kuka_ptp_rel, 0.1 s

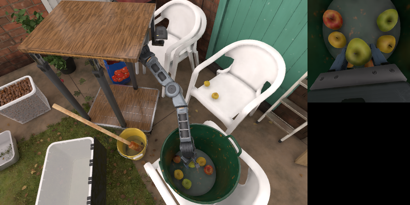R joints 40 85 119 38 82 59 -42, 762 -628 549, 22 -12 -97, -62 -79 -4, 62. Torso joints 62. Camera 645 -950 1765, -16 53 -83, 98 19 -6

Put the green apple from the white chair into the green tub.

PTP_REL {A1 0.15, A2 -0.18, A3 -0.07, A4 -0.43, A5 -0.09, A6 0.10, A7 0.29}
GRIP(82.1)
